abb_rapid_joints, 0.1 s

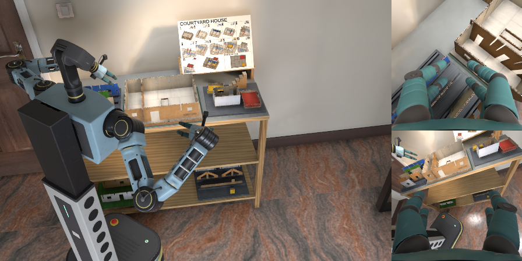R joints -44 36 81 127 -58 94 -116, 283 -395 271, 57 62 -54, 55 -78 -32, 112, tips 19 -66 131, 19 66 131, -19 66 131, -19 -66 131. L joints 83 85 -85 126 -113 60 -52, 498 309 173, 57 -8 -82, -16 -99 -1, 36, tips 19 26 131, 19 -26 131, -19 -26 131, -19 26 131. Torso joints 677. Base. Camera -699 -1097 1307, 62 44 -65, 55 -83 -4
T_ROB_R: MoveAbsJ [-44.3,36.4,81.1,127.2,-58.4,93.5,-115.9], vmax, fine, tool0;
T_ROB_R: g_MoveTo 111.7;
T_ROB_R: Set_thumb [18.6,-65.8,131.2];
T_ROB_R: Set_index [18.6,65.7,131.2];
T_ROB_R: Set_middle [-18.6,65.7,131.2];
T_ROB_R: Set_ring [-18.6,-65.7,131.2];
T_ROB_L: MoveAbsJ [83.2,84.6,-85.4,125.9,-113.3,59.7,-51.8], vmax, fine, tool0;
T_ROB_L: g_MoveTo 35.7;
T_ROB_L: Set_thumb [18.6,25.7,131.0];
T_ROB_L: Set_index [18.6,-26.2,131.1];
T_ROB_L: Set_middle [-18.6,-26.2,131.0];
T_ROB_L: Set_ring [-18.6,25.9,131.2];
Set_torso [676.6];
Set_base [0.0,0.0,0.0];

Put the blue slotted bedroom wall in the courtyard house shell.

T_ROB_R: MoveAbsJ [-44.3,36.4,81.1,127.2,-58.5,93.5,-115.9], vmax, fine, tool0;
T_ROB_L: MoveAbsJ [81.5,94.6,-85.9,121.3,-96.8,48.2,-82.1], vmax, fine, tool0;
T_ROB_L: g_MoveTo 36.5;
T_ROB_L: Set_thumb [18.6,25.8,131.1];
T_ROB_L: Set_index [18.6,-26.3,131.1];
T_ROB_L: Set_middle [-18.6,-26.8,131.3];
T_ROB_L: Set_ring [-18.6,26.7,131.2];
